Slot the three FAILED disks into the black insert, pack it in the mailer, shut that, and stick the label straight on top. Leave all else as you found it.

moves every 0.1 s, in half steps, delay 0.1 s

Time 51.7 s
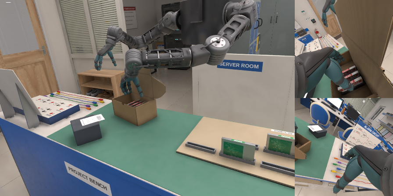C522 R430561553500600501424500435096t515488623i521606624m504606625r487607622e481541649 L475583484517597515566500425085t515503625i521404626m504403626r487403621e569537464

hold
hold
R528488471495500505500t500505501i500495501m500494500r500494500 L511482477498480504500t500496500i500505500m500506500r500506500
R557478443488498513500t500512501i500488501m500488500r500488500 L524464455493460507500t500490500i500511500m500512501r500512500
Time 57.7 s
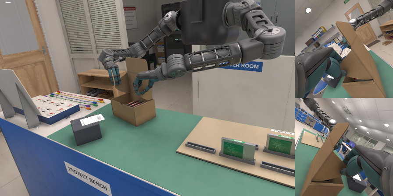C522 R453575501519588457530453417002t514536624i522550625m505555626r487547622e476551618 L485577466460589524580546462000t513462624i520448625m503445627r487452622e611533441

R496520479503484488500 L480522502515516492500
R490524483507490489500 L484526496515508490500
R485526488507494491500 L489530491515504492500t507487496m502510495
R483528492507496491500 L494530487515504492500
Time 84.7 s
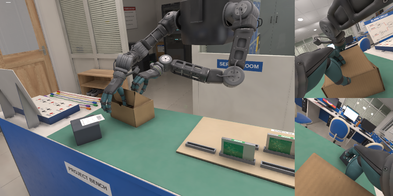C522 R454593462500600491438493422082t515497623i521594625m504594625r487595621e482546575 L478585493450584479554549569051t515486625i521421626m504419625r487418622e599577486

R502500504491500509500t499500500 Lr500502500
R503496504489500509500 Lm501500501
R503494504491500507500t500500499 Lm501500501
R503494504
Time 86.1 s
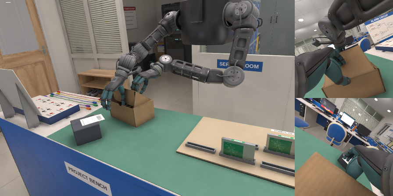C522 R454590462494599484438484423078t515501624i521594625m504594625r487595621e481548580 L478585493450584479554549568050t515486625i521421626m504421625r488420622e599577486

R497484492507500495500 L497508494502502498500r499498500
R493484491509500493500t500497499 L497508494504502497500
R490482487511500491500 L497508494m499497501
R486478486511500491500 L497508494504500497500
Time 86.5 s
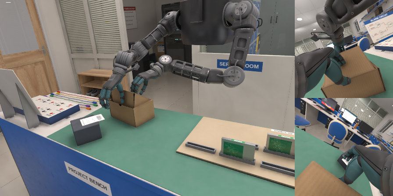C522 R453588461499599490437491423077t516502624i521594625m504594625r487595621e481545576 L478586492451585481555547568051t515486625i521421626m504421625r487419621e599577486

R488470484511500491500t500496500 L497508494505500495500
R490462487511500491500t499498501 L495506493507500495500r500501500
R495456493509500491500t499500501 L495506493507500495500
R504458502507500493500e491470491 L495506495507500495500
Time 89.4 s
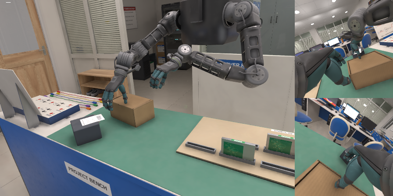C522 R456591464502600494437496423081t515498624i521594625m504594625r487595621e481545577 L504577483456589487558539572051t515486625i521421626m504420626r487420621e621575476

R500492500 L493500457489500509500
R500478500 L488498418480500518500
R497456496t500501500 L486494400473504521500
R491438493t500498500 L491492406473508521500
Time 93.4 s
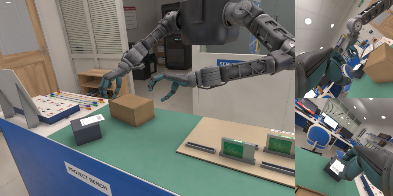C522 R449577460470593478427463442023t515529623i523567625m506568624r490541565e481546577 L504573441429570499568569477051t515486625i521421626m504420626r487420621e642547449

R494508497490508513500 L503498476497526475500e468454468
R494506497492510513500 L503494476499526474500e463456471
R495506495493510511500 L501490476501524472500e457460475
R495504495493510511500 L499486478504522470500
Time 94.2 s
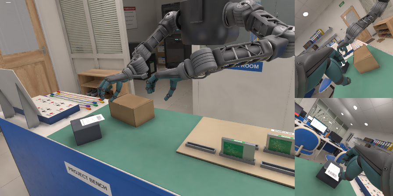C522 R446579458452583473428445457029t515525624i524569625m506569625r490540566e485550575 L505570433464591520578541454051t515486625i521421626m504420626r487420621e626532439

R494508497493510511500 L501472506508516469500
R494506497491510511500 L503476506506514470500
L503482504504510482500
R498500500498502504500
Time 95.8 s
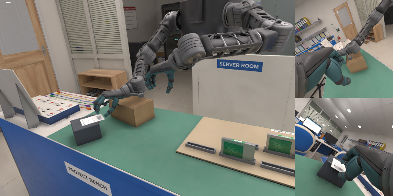C522 R438596454444577471431437464029t515525624i524569625m506569625r490540566e493551566 L507564435487595527580526447051t515486625i521421626m504420626r487420621e614525437

R481510490
R481504490
R487500492
hold
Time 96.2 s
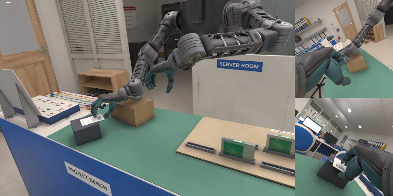C522 R435598452444577471431437464029t515525624i524569625m506569625r490540566e495550561 L507564435487595527580526447051t515486625i521421626m504420626r487420621e614525437

hold
hold
Rt500505500i500495500m500495500
hold
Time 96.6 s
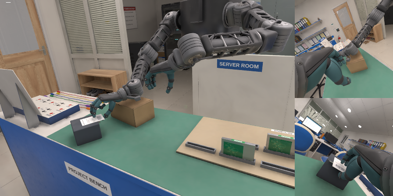C522 R434598452444578471431437464029t515525624i524569625m506569625r490540566e496549561 L507564435487595528580526447051t515486625i521421626m504420626r487420621e614525437

Rt500505500i500495500m500495500
Rt500505500i500495500m500495500
Rt500504500i500495500m500495500
Rt500505500i500495500m500495500
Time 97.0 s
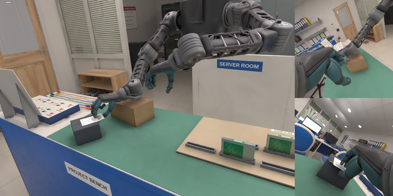C522 R434598452444578471431437464016t515531625i524562626m506562625r490540566e496549561 L507564435487595528580526447051t515486625i521421626m504420626r487420621e614525437

Rt500505500i500494500m500495500
Rt500505500i500495500m500495500
Rt500505500i500494500m500495500
Rt500505500i500499500m500499500
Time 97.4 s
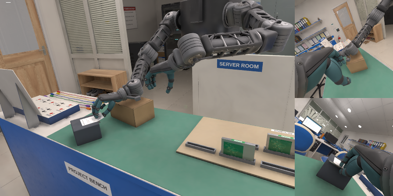C522 R434598452444577471431437464005t515536625i524556626m506557626r490540566e496549561 L507564435487595528580526447051t515486625i521421626m504420626r487420621e614525437

Rt500502499i499497499m500498499
Rt501505498i499496498m500496498r500501499
Rt501508497i498493497m500494497r500500497 L500500500
Rt501509497i498493497m500494497
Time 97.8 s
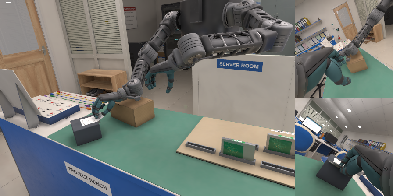C522 R434598452444577471431437464000t515540624i524555626m506556625r490540566e496549561 L507564435487595528580526447051t515486625i521421626m504420626r487420621e614525437

Ri498492497m499494497r500500497
R502500500r500500497
R502498500m499494497r500500497
R502494500r500500497
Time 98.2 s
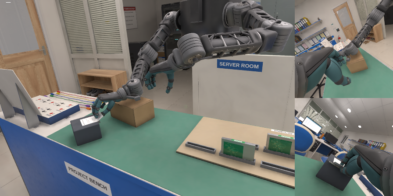C522 R434597452444577471431437464000t515541624i523554625m506555625r490540562e496549561 L507564435487595528580526447051t515486625i521421626m504420626r487420621e614525437

R502492500i499494498r500501497
R502490500
R500490500t500507497r500501498
R496488500r500501498
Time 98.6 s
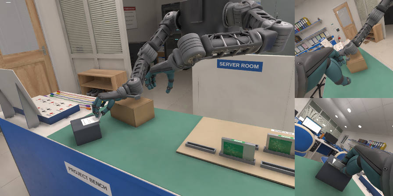C522 R434596452444578471431437464000t515541623i523553625m506553624r490541558e495549561 L507564435487595528580526447051t515486625i521421626m504420626r487420621e614525437

hold
R498496500m500497499r500501499
R500494500
R498484500
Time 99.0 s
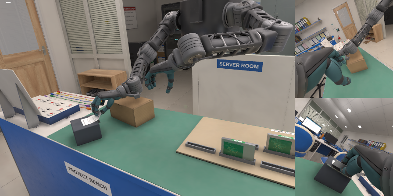C522 R434595452444578471431437464000t515541623i523552625m506553624r490542556e494549561 L507564435487595528580526447051t515486625i521421626m504420626r487420621e614525437

R498474500
R498466500
R500458500
R502446500e478486513
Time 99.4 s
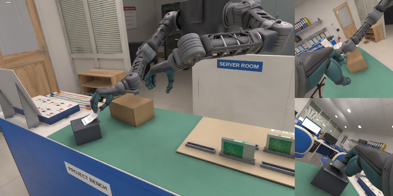C522 R434589452444577471431437464000t515541623i523552625m506553624r490542556e493548563 L507564435487595528580526447051t515486625i521421626m504420626r487420621e614525437

R504438502500498502500
R508430503498496504500
R517428510495492507500
R530426520490486513500
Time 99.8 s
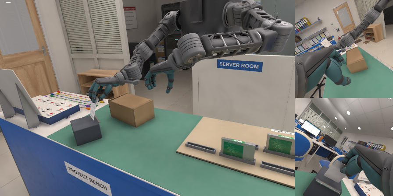C522 R435576452443576469433435464000t515541623i523552625m506553624r490542556e488546566 L507564435487595528580526447051t515486625i521421626m504420626r487420621e614525438

R544444538488482519500e461512574 L484504512
R558468555485482520500e465520588 L454512531
R570498569488482517500 L428516548
R574514573488484515500 L419518555e434506516
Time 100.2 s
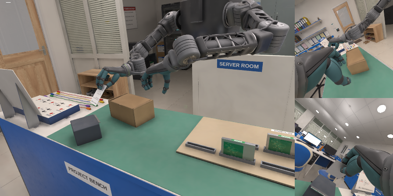C522 R444566460439566456446425463000t515541623i523552625m506553624r490542556e481548580 L501566438487595528580526447051t515486625i521421626m504420626r487420621e611526438

R575524576490486515500 L421518553e433506520
R577528576490486515500 L423516551e433504522
R577528576490486515500 L421518551e430504528
R575528576490486513500 L421518551e428504531
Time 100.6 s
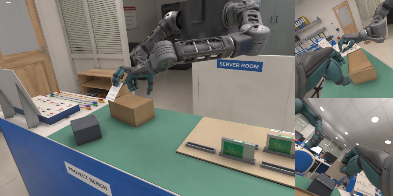C522 R460569475438556445457417464000t515541623i523552625m506553624r490542556e479554598 L485569449487595528580526447051t515486625i521421626m504420626r487420621e597527442

R559522560493488511500 L439514541e442504529
R530512532495494505500t499507498r500501499 L467506522e470502516
L492502503e494500503
hold
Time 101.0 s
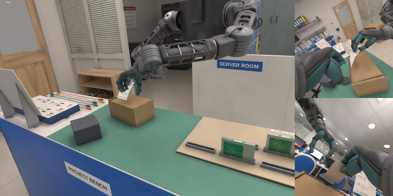C522 R469572485439550439465413465000t515541623i523552625m506553624r490543556e480556610 L475571456487595528580526447051t515486625i521421626m504420626r487420621e585528447

hold
R498514502500504498500
R498528504498506498500
R500534504496508498500
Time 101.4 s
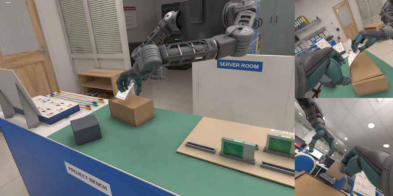C522 R469574485438550440464413466000t515541623i523552625m506553625r490543555e480557609 L475571456487595527580526447051t515486625i521421626m504420626r487420621e586528447

R500530504 L498502504
R500526502 L481508522
R500524502 L462516544
R503522504 L453522557
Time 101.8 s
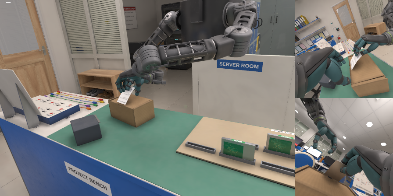C522 R469580485437550440462413468000t515541623i523552625m506553625r490543555e483560608 L473572458487595527580526447051t515486625i521421626m504420626r487420621e585528448

R507524509e504502500 L453522557
R509524509 L455522555
R509524509 L453522555
R509524509 L453522557
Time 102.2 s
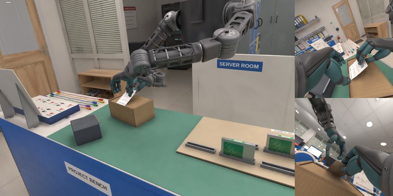C522 R470584487437550440462413468000t515541623i523552625m506553625r490543555e484561609 L463577469487595527580526447051t515486625i521421626m504420626r487420621e576530454

R509522509 L455520555
L472514535
L488506513e487494508
R500500498
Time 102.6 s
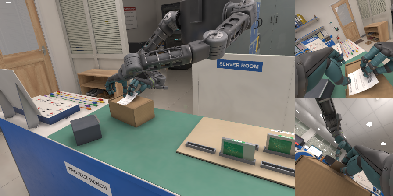C522 R472588488437550440462413468000t515541623i523552625m506553625r490543555e485562610 L456580479487595527580526447051t515486625i521421626m504420626r487420621e568531462

hold
hold
R503500504 L495510509
R507500507 L490520517
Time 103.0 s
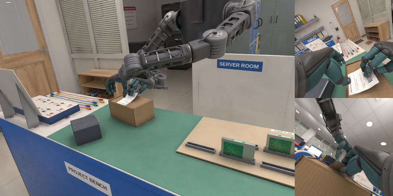C522 R472588488437550440462413468000t515541623i523552625m506553625r490543555e485562609 L456580478487595527580526447051t515486625i521421626m504420626r487420621e568530462

R507500507 L489526521502502500500
R503502504 L492524517
L495522507500500500500
L498520502
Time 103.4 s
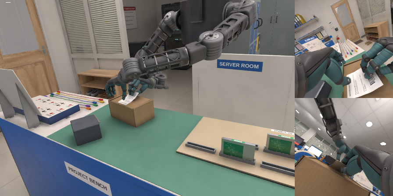C522 R473588489437550440462413468000t515541623i523552625m506553625r490543555e485562610 L454585482487595528580527446051t515486625i521421626m504420626r487420621e565532465

L500518500
L500516500
L500510500
L500508500
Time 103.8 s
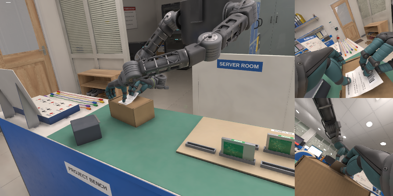C522 R473588489437550440462413468000t515541623i523552625m506553625r490543555e485562610 L454588482487595528580527446051t516486625i521421626m504420626r487420621e564533467

Lt499500500
hold
Lt498500500
Rt500504499i500498499m500498499
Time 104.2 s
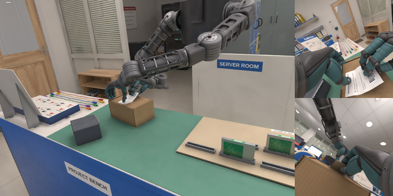C522 R473588489437550440462413468000t515541623i523552625m506553625r490543555e485562610 L454588481487595527580526446050t516486625i521421626m504420626r487420621e564533467

Rt501500500i500499500m500499500 Lt497500500
Rt500498500i500502500m500502500
Rt500496500i500504500m500505500
Rt500493500i501508500m500507500r500499502
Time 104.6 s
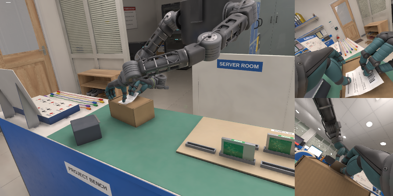C522 R473588489437550440462413468000t515540624i524553625m506554625r490543555e485562610 L454588482487595527580526446050t516486625i521421626m504420626r487420621e564533467

Rt500492500i500507500r500499505 Lt497500500
Rt500492501r500499505
Rt501494501r500499505 Lt496500500
R502500502i500501501r500499505
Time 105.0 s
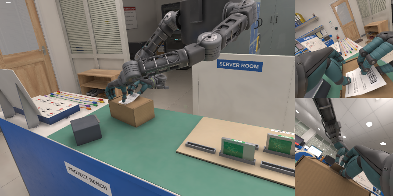C522 R473588489437549440462413468013t514533624i524561625m506561625r490542560e485562610 L454588482487595527580526446050t516486625i521421626m504420626r487420621e564533467

R503502504t501495501r500499505 Lt496500500
R507502507r500499503 Lt497500500
R511504509r500499502 Lt497500499
R513504512
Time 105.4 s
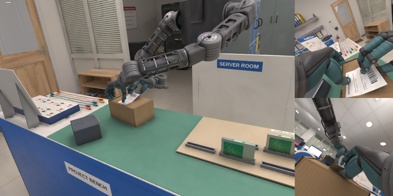C522 R473587489437549440462413468014t516532624i524561626m506561625r490541565e485562611 L453588481487595527580526446049t515485624i521421626m504420626r487420621e564533467

R515504512
R513504512 Lt498502500
R514504514t499495501 Lt498503501
R516504516 Lt498503501
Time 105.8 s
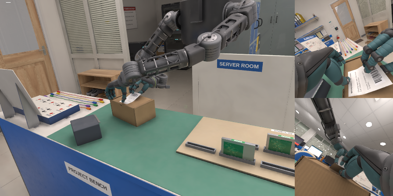C522 R475587491437549440462413468014t516532624i524561626m506561625r490540566e486563612 L454589482487595528580526446048t514484624i521421626m504420626r487420621e564534468

R520504521e499500510 Lt499503501
R525502525e501500512 Lt499503500
R531500530e502500518
R538494537m500501500e505502523 Lt499503500
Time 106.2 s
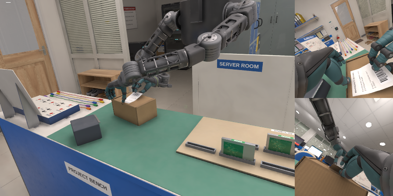C522 R479587495437549440462413468014t515532624i524561626m506561625r490540566e486563614 L454589482487595528580526446049t514485624i521421626m504420626r487420621e564534467

R543486542t499495501e505500529
R547470546e502498531
R547452546t500503500e500494530
R536452535t500504499e497494522 Lt500504500
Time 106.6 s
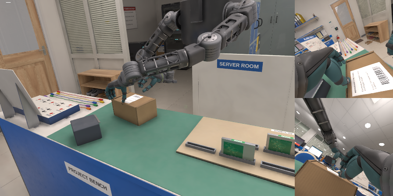C522 R487583503437550440462413468019t515527625i524561626m506562625r490540566e486563620 L454589482487595528580526446049t514485624i521421626m504420626r487420621e564534468

R518474518t500504499
hold
R500500500t500501500 Lt501504501
hold
R500494502t500494500i500506499m500506500 L502502500
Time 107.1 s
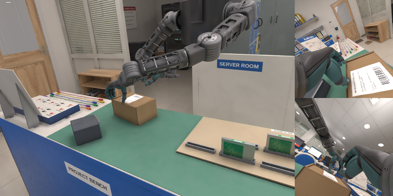C522 R490578507437550440462413468015t515532624i524561626m506562625r490540566e486562623 L454589482487595528580526446050t514485624i521421626m504420626r487420621e564534468

R486472516t500482500i500518499m500518500 L502494500t501504500
R470444535i500517500 L502486502
R456428545 L512484514
R458430543 L521492523t500498500
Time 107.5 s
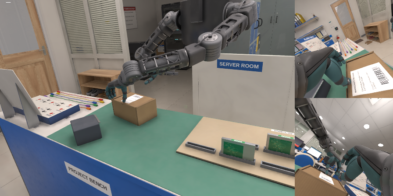C522 R488573510437550440462413468043t515518625i524576625m506576625r490540566e484559627 L454587482487595528580526446053t515488625i521421626m504420626r487420621e564533467

R475454527 L524512519500502500500t500497500
L515522512
R500498500 L507506507
L509488509e514490484
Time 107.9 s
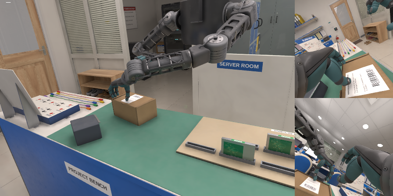C522 R482563516437550440462413468050t515514624i524579626m506579625r490540566e481552634 L458588485487595528580527446051t515487625i521421626m504420626r487420621e569536463

L523484523
L535492530
L529510526
L516520516
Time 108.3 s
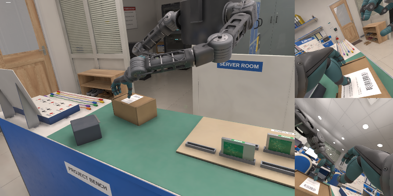C522 R482563516437550440462413468051t515514624i524579626m506579625r490540566e481552634 L462586489487595528580526446051t515486625i521421626m504420626r487420621e574535458

L507506509
L509488509
L524484521
L534492532
